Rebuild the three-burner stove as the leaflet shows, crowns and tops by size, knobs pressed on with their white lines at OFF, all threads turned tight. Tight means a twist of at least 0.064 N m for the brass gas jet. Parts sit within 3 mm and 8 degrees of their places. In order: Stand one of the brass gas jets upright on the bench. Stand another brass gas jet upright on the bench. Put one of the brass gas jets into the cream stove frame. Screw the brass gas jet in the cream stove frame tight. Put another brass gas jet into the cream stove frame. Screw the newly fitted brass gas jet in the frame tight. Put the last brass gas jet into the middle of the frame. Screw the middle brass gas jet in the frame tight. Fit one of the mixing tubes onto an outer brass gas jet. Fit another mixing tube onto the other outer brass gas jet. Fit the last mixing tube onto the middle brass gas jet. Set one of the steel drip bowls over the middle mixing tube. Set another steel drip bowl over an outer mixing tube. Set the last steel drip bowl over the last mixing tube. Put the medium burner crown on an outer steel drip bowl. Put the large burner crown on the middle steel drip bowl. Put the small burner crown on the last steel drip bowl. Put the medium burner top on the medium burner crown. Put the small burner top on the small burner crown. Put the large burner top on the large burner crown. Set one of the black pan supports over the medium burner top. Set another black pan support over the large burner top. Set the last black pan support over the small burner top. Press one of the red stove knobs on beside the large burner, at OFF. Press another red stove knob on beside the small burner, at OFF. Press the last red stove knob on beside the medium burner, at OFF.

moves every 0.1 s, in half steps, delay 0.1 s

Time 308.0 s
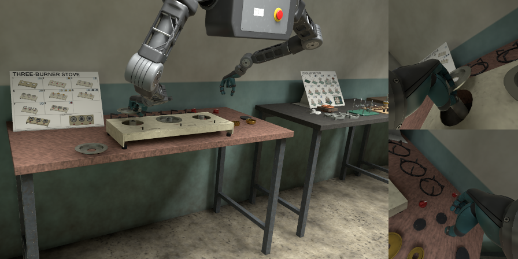C516 R555578734500600500426500568045t515517624i524576626m506577626r490540566e645494676 L439594636469588536564547439000t517465606i520453606m507455563r490457556e462531518

L606498546502536500500
L606500544500536500500
L604500544500534500500e505512528
L604500544500534498500e504512532
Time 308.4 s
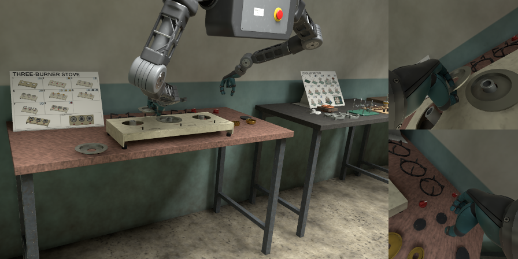C516 R555578734500600500426500568045t515517624i524576626m506577626r490540566e645494676 L460594645479588542547547425000t517465606i520453606m507455563r490457556e464533521

L604500544500534498500e504512536
L606500544500534500500t500488493i504517484e507514539
L606500544502534500500e505514544
L604500544500536500500
